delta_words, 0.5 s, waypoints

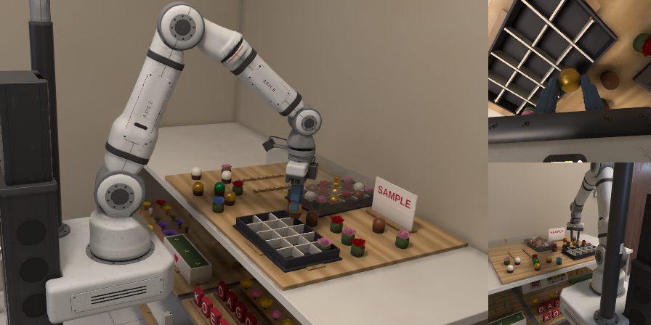R 167 525 1287, 0 100 1, 30 -1 96, 32. Base. Camera 1404, 2 31 95, 100 -6 0

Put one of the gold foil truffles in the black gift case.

R right 39 down 8 near 73 tipaway 0 close 3 B500500500
